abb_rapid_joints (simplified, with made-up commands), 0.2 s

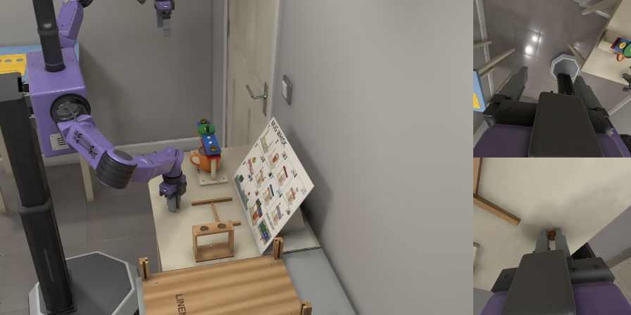R joints 102 78 46 127 -87 -75 125, 358 -310 14, 0 0 -100, -79 -62 0, 16. L joints 151 44 46 84 -8 -124 69, 499 309 433, 0 0 -100, 0 -100 0, 94. Torso joints 826. Base. Camera 35 -1701 1227, 30 76 -57, 93 -35 3
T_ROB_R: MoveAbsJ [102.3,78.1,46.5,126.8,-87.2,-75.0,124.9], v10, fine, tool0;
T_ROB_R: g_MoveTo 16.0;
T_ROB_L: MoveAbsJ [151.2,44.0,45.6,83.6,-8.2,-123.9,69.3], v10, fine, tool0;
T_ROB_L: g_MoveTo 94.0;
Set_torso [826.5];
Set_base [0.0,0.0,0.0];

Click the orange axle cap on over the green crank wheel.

T_ROB_R: MoveAbsJ [105.3,79.9,47.5,128.8,-83.5,-79.4,125.9], v80, fine, tool0;
T_ROB_R: g_MoveTo 0.0;
T_ROB_L: MoveAbsJ [151.3,44.0,45.6,83.7,-8.2,-123.9,69.3], v10, fine, tool0;
